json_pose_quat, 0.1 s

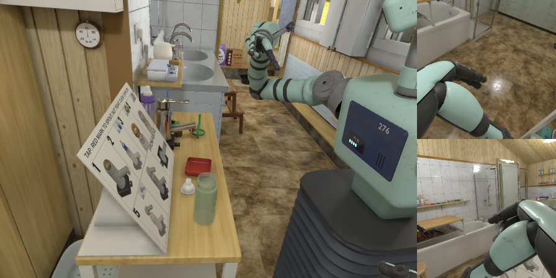R 352 -146 389, -8 87 -48, 87 30 39, 61, tips 13 -10 103, 13 89 104, 5 37 67. L 416 386 278, 44 -66 -61, -72 -67 20, 81, tips 13 10 103, 18 -89 104, 3 -89 105. Base. Camera 609 488 521, -18 -86 -48, -98 16 7
{"right": {"position": [0.352, -0.146, 0.389], "rotation": [0.288, -0.417, -0.753, -0.420], "gripper": 0.061, "thumb": [0.013, -0.010, 0.103], "index": [0.013, 0.089, 0.104], "middle": [0.005, 0.037, 0.067]}, "left": {"position": [0.416, 0.386, 0.278], "rotation": [0.255, 0.839, -0.317, 0.361], "gripper": 0.081, "thumb": [0.013, 0.010, 0.103], "index": [0.018, -0.089, 0.104], "middle": [0.003, -0.089, 0.105]}, "base": [0.000, 0.000, 0.000]}

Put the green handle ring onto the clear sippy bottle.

{"right": {"gripper": 0.060, "index": [0.014, 0.089, 0.104], "middle": [0.005, 0.036, 0.064]}}
